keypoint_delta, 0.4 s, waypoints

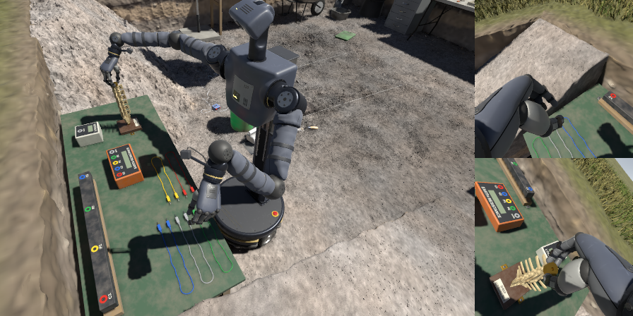R -650 774 1291, 0 100 0, -50 0 -86, 18, tips 16 30 124, 24 62 125, 6 64 125, -10 40 64, -21 40 58. L -118 704 416, -50 86 -8, -21 -3 98, 8, tips 15 -30 124, 16 -63 125, 6 -44 74, -10 -40 66, -21 -39 60. Base. Camera 1831, 3 72 69, 100 -4 0

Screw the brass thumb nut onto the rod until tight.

R499501500497500483502500518t502530488i497485494m499484494r500500496l500500496 L500499502501501493499500502t500500500i500501500m500501499r500500499l500500500 B500500500
